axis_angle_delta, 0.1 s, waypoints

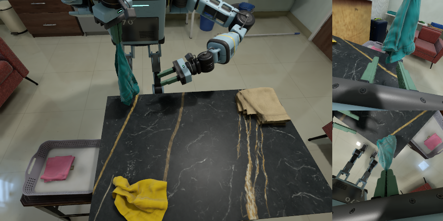R 491 -22 1132, -11 -12 -99, 77 -63 -1, 2. L 484 128 928, 22 -95 -24, -97 -22 0, 40. Base. Camera 1043 102 1471, -58 5 -81, 7 100 1

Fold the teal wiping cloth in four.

right position: 0.0 0.0 -0.1; rotation: 0.03 0.07 -1.00 6.5; gripper: 0.1
left position: -0.2 -0.3 -0.1; rotation: -0.23 0.08 0.97 2.1
base: 0.0 0.0 0.0
